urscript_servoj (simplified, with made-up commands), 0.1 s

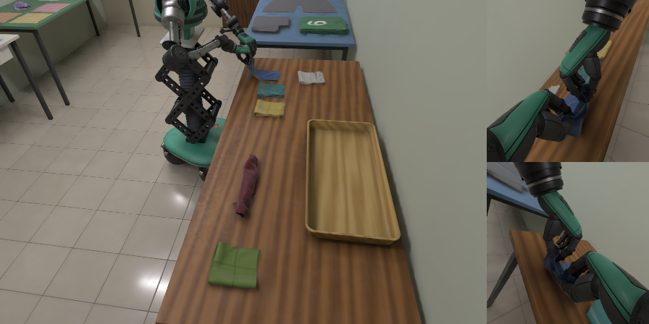R joints 15 59 -54 136 9 -44 42, 344 -64 865, 21 16 -96, 77 59 26, 0, tips 16 45 122, 22 57 126, 4 53 125, -13 48 121, -28 51 109. L joints 22 47 -61 132 6 -53 41, 353 10 867, 20 -16 -97, -77 59 -26, 0, tips 16 -45 122, 22 -58 125, 4 -56 124, -12 -51 122, -27 -53 109. Torso joints 301. Base. Camera 607 -1836 1680, -13 74 -66, 99 14 -3
right: servoj([0.2536, 1.0250, -0.9410, 2.3781, 0.1487, -0.7707, 0.7283])
right: rq_move(255)
right: set_thumb([0.016, 0.045, 0.122])
right: set_index([0.022, 0.057, 0.126])
right: set_middle([0.004, 0.053, 0.125])
right: set_ring([-0.013, 0.048, 0.121])
right: set_little([-0.028, 0.051, 0.109])
left: servoj([0.3868, 0.8131, -1.0632, 2.3067, 0.1121, -0.9291, 0.7180])
left: rq_move(255)
left: set_thumb([0.016, -0.045, 0.122])
left: set_index([0.022, -0.058, 0.125])
left: set_middle([0.004, -0.056, 0.124])
left: set_ring([-0.012, -0.051, 0.122])
left: set_little([-0.027, -0.053, 0.109])
set_torso([0.301])
set_base([0.000, 0.000, 0.0000])

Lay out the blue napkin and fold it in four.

right: servoj([0.3260, 1.0131, -0.9341, 2.3546, 0.2486, -0.8055, 0.6863])
right: set_thumb([0.017, 0.061, 0.115])
right: set_index([0.020, 0.041, 0.120])
right: set_middle([0.005, 0.049, 0.122])
left: servoj([0.4570, 0.7784, -1.0514, 2.2685, 0.2042, -0.9655, 0.6757])
left: set_thumb([0.018, -0.058, 0.115])
left: set_index([0.020, -0.045, 0.120])
left: set_middle([0.004, -0.052, 0.123])
left: set_ring([-0.013, -0.051, 0.122])
set_base([0.000, 0.000, -0.0003])
